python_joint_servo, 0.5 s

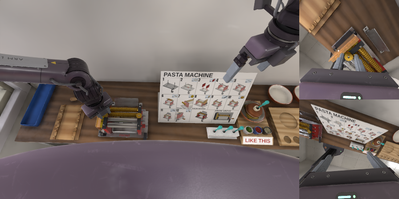R joints 156 58 -138 126 -83 32 127, 377 -278 437, 0 0 -100, 34 -94 0, 110. L joints 95 47 -129 118 -57 -12 -164, 361 208 148, 0 1 -100, 65 -76 -1, 32. Torso joints 930. Base. Head 0 63. Camera 119 -1 771, 45 0 -89, 0 -100 0
right.servo_j([2.725, 1.009, -2.401, 2.203, -1.442, 0.551, 2.208])
right.gripper.move(0.110)
left.servo_j([1.665, 0.828, -2.253, 2.055, -0.993, -0.215, -2.866])
left.gripper.move(0.032)
torso.move(0.930)
base.move(0.000, 0.000, 0.000)
head.move(-0.001, 1.099)

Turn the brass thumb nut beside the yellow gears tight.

right.servo_j([2.722, 1.010, -2.402, 2.205, -1.439, 0.548, 2.210])
left.servo_j([1.609, 0.857, -2.187, 2.052, -1.030, -0.244, -2.375])
torso.move(0.932)
